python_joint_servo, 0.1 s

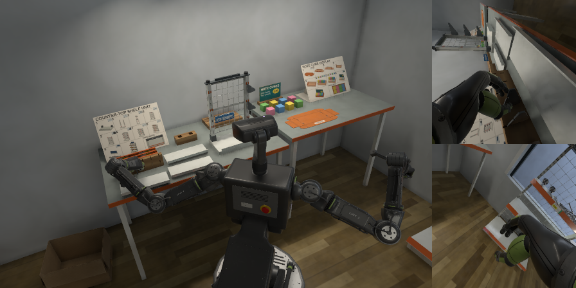R joints 143 113 -97 114 67 -99 21, 289 -580 868, 7 -5 -100, 86 -50 8, 42, tips 15 18 124, 24 75 125, 6 75 125, -10 40 66, -21 39 59. L joints 128 131 -69 72 100 -101 -115, 80 736 819, 51 50 -70, -72 70 -2, 22, tips 15 -28 124, 24 -65 125, 6 -65 126, -10 -40 66, -21 -39 59. Torso joints 168. Base. Camera -976 -238 1798, 78 34 -53, 36 -93 -7
right.servo_j([2.496, 1.973, -1.694, 1.994, 1.177, -1.730, 0.374])
right.gripper.move(0.042)
right.move_thumb(0.015, 0.018, 0.124)
right.move_index(0.024, 0.075, 0.125)
right.move_middle(0.006, 0.075, 0.125)
right.move_ring(-0.010, 0.040, 0.066)
right.move_little(-0.021, 0.039, 0.059)
left.servo_j([2.233, 2.287, -1.198, 1.262, 1.748, -1.770, -1.999])
left.gripper.move(0.022)
left.move_thumb(0.015, -0.028, 0.124)
left.move_index(0.024, -0.065, 0.125)
left.move_middle(0.006, -0.065, 0.126)
left.move_ring(-0.010, -0.040, 0.066)
left.move_little(-0.021, -0.039, 0.059)
torso.move(0.168)
base.move(0.000, 0.000, 0.000)

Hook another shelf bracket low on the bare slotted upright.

right.move_middle(0.006, 0.076, 0.125)
right.move_little(-0.021, 0.040, 0.059)
left.servo_j([2.245, 2.270, -1.230, 1.238, 1.738, -1.753, -2.026])
left.move_ring(-0.010, -0.040, 0.065)
